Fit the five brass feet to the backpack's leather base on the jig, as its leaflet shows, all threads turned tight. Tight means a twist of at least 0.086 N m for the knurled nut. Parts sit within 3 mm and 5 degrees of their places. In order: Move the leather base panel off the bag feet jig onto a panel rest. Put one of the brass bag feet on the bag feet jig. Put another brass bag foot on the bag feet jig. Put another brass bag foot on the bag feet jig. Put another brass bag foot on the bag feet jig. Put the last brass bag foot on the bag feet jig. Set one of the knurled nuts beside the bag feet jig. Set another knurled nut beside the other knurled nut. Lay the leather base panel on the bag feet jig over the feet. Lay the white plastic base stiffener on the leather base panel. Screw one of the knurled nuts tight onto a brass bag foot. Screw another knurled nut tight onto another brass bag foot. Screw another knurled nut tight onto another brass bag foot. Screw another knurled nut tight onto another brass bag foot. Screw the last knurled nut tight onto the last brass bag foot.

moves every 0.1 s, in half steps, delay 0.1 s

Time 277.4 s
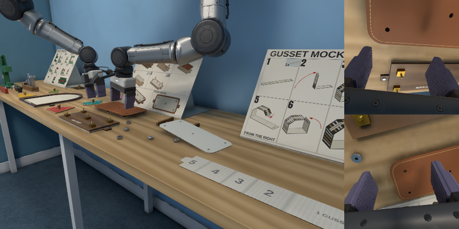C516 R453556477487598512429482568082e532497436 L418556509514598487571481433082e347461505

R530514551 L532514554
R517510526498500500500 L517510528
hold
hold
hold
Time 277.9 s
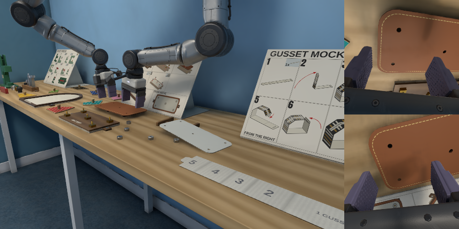C516 R459558489487599511428483568082e535497443 L425558521514598488571482433082e354465511

R500518500 L500520498502500502500
R500536500502500500500 L500538498e518516502
R500538498 L501540496
R500530500 L500530500
R500518500 L498516498
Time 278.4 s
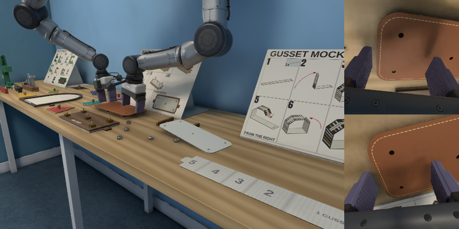C516 R459564488487598512428482567082e534498443 L425564521513599488572483432082e357468511

hold
R500500500 L500500500
R500498500500500500474 L500500500500500500474
hold
R500500500 L500500500
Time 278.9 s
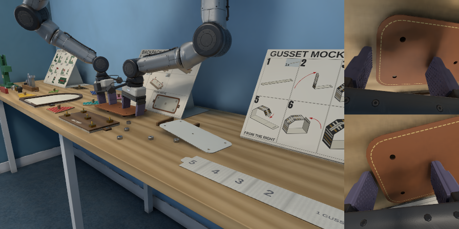C516 R459566488487598512428482567082e533498443 L425567521513599488572483432082e358469511

hold
hold
hold
hold
hold
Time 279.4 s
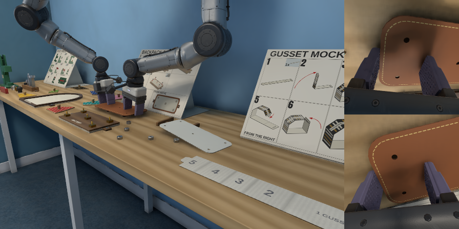C516 R460567487488599512428483568060e533498443 L424567521512599489572484432059e357469511

hold
hold
R491470502 L507472487
R485444493e506500493 L501448478
R468452467e494498480 L484454452
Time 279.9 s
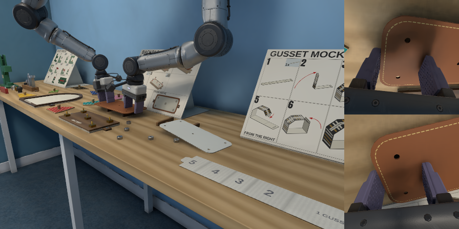C516 R460563487488599511428484568058e534497442 L423563521511599489572484432059e356468511

R453472441e477496464 L468474426
R443486423e466494456 L458490407
R443492421e464494456 L457496405
R445496423e464492458 L460498408
R445496423e462490459 L458500405
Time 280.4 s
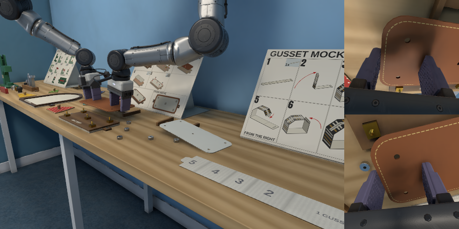C516 R449558468488599511428484568058e529496433 L412558502511599489572484432059e345460503

R446498425e463490464 L460502410
R448500434e463490470 L464504419
R461508453 L478512438
R475514474 L488518459
R487512493 L501512478
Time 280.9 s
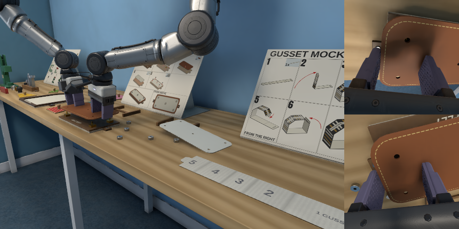C516 R438560449488599511428484568058e520494423 L402560484511599489572484432059e339456493

hold
hold
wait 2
R492502509 L508504493
R494506509502498502500 L508510493
R494506509 L508512493
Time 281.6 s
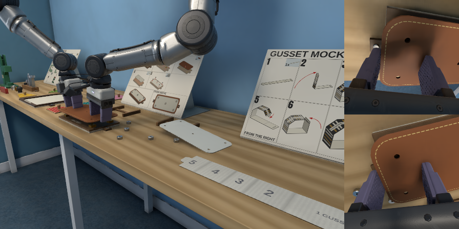C516 R438562448488599511428484568058e519493423 L401561482511599489572484432059e339457492

R494508509 L508510493
R492512509 L508512491
R492514509 L509516494
L509510494
hold
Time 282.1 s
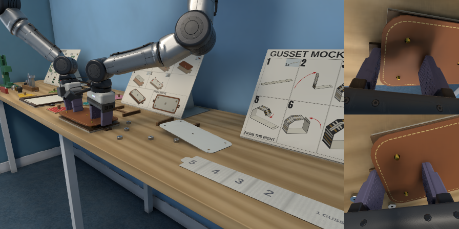C516 R438565448488599511428484567058e518493424 L401565482511599489572484432059e341459491

R492498507
L508500491
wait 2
R497498504502500502512 L503500496496500497511
R502498500 L500500502
R502498498 L500500502
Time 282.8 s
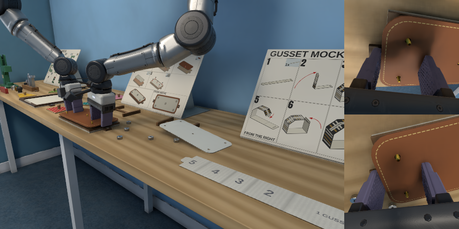C516 R438565448488599511428484567057e518493424 L401565483512599489572483433057e341459491

R500498500502500500500
hold
R500500500
hold
hold
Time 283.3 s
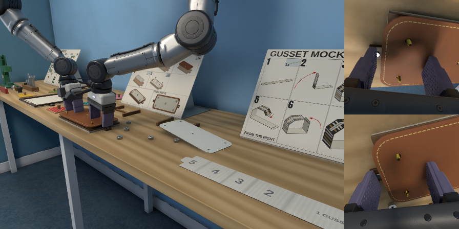C516 R438565448488599512428483567070e519493423 L401565483513598488572482433070e341459492

hold
R514478493500500500512 L516476493500500500512
R532460486500502500500e541498480 L536454485
R557468473e563494474 L563462472500502500500
R575484465500504500500e576490467 L585480465500504500500
R588494459e583486466 L598488459500504500500
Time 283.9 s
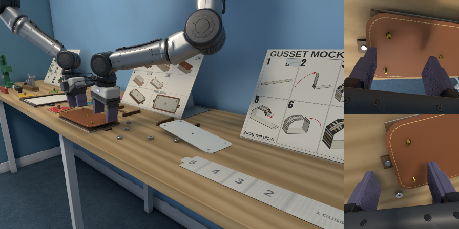C516 R444559445487598512428483568077e527493420 L408559480512598488571483432070e341460491

R588498459500504500500e582482468 L597490457
R585498463502504500500e580476470 L594490460500504500500
R583496462500504500500e579472474 L594492460
R586496461500504500500e576470477 L595492458500504500500e567558481
R586498461500504500500e576468477 L592490460500504500500e572556480
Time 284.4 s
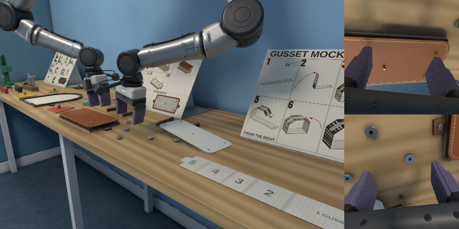C516 R468558435488598512431483570082e549487411 L434556469512598487569483430082e355476485

R586498461500504498500e574464479 L594490462500504500500e574552477
R583496462500504498500e571460482 L595490458500504500500e579548474
R584496460500504500500e570456486 L595490458500504500500e583544473
R586498461500504500500e568454488 L594492460500504500500e586538471
R586498461500504500500e566452489 L594490460500504500500e588534471
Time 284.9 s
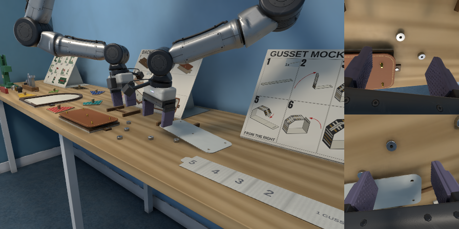C516 R491557424488598513434483573082e570477406 L460553458511599487566483427082e377490479

R584498460500504500500e561452492 L595490458500504500500e590530470
R584502460500504500500e556452495 L595494458e592524470
R583506462500504500500e552454497 L592500460500504500500
R583512462500504500500e545458499 L592508462
R582518462e536462502 L590514462500502500500
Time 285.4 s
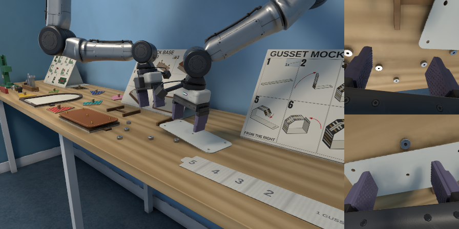C516 R515557414489598513437483575082e586464404 L486552447511599487564483425082e402497471

R568522467500502500500e524472501 L576520467500502500500
R550520478e514484501 L556520475
R525512489 L529514488
hold
hold
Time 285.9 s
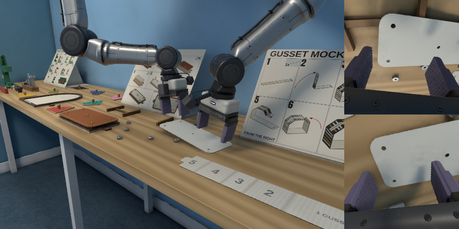C516 R531562407489598514438482576082e592457405 L504556439510599487563483424082e421497465

hold
R500500500 L494510511498502498460
L488520520497502495460
L483524523495502495460
L486524519495502497500
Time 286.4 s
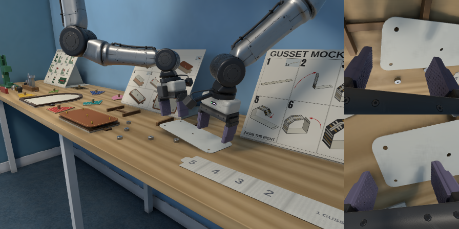C516 R531562406489598514438482576082e592457405 L503559442512598486562481424082e419497467

L491524512
L497522504500500500460
L500522500500500500467
L500518498
L500514500
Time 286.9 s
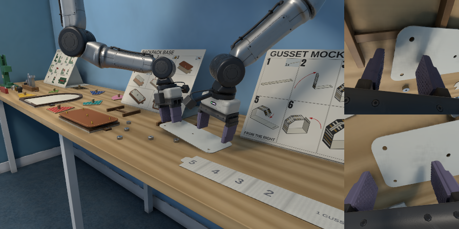C516 R531562406489598514438482576082e592457405 L501565444513598483561479423045e418498469

L500510500
hold
hold
hold
hold
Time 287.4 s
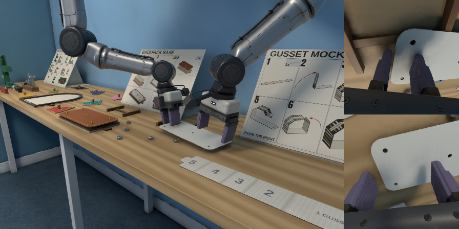C516 R531562406489598514438482576082e592457405 L500567444513598483561479423030e418498469

hold
R500514502500502500500
R500526502
R497528504
R500522502500500498474
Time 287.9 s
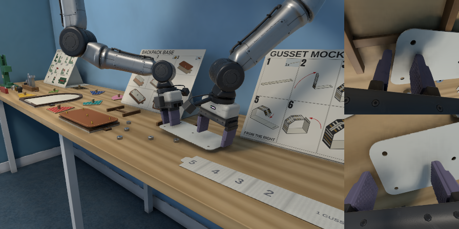C516 R530565407489598514439482577082e591459404 L500567444513598483561479423030e418498469

R500514500 L503500496
R500504500 L503500495
L506500493
L505500495
L508498491
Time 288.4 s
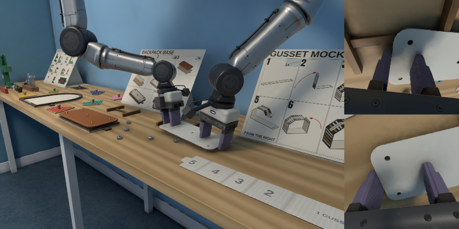C516 R531568406490599513438484577058e589460404 L501567444513598484561479423032e419497468

hold
L506498491
L506498491
hold
hold
R487468512 L497468495
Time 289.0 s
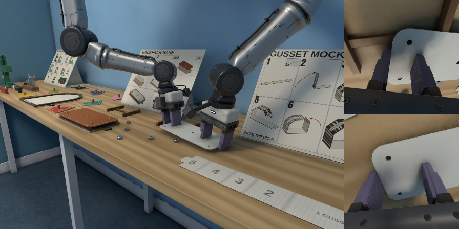C516 R531568406491599513438484577059e589460404 L501567443512598484561480423033e420497468

R474442517 L485442501
R446452532502498502500e501504504 L454452513498498498500e439500518
R417478546e474534507 L423476525498496498500e415498527
R397492554504496503500e454550505 L405492535498496498500
R397496552502496502500e444554505 L403498533
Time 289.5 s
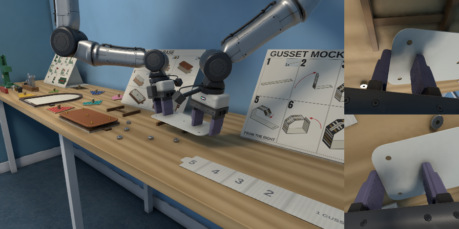C516 R522559410491599512437485576059e589461404 L491558447513598484562480424033e407497471

R401498551502496502500e440554506 L408498532496496497500
R401498553502496502500e435556509 L407500534
R397498554502496502500e430554512 L405500533498496500500
R399498554504496503500e425552515 L405500533498496498500
R399498552504496503500e423550517 L408498532498496498500
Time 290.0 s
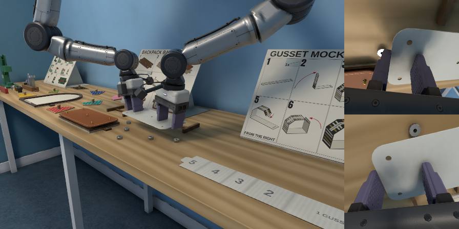C516 R496558422491599511434485574059e572475406 L465558458514598485565479427033e381491479

R399498552502496502500e418546520 L407498534498496498500
R399498552e415542523 L407500534496496497500
R399498552502496502500e415540527 L407500534
R399496552e412536529 L408500532498496498500
R399496552502496502500e410530530 L406498531498496498500
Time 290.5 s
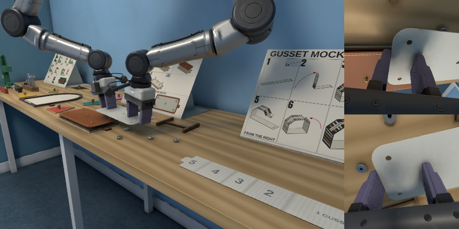C516 R471559434490599511431486571058e551487411 L438558469515598485567479429033e358478486

R399496552504496503500e409526534 L406498531496496499500
R401496555504496503500e408520538 L407500534496496499500
R403498553502496502500e408516540 L411500533498496498500
R406500548e412510541 L416502529498496498500
R427508538502498502500 L437512519
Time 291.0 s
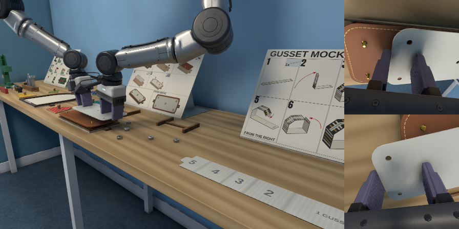C516 R446559446490599510429486568059e527493420 L412559479516598485570479432033e342461491

R453514527 L463520511
R478510516 L490516500
hold
R492498507
hold
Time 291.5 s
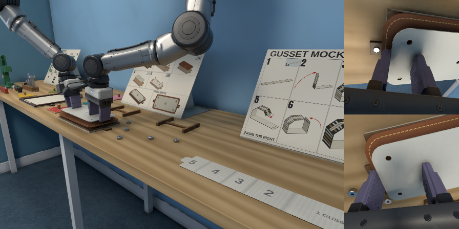C516 R436562450490599510428486568058e516493425 L401562483516598485571478433033e339456493

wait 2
R492500507502500502500 L506504493496500497500
R492502507500500502500 L506508491
R492504507 L508510493
R492506507 L508510493
hold
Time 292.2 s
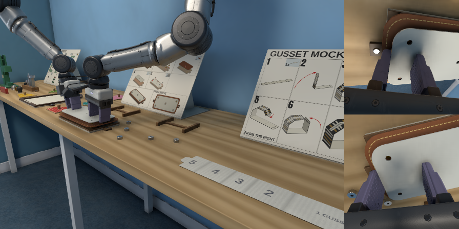C516 R436563450490599509428487568058e516493425 L401563483516597484571478433032e339457493

hold
hold
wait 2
R499496504504500503512 L503500496496500497512
R502494498 L498500502
R502496498502500502500 L498500502
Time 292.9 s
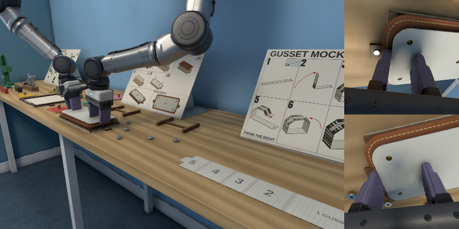C516 R436563450490599510428486568057e516494425 L401563483517597484571477434031e340457493

hold
hold
hold
hold
hold
R500502500493500492500
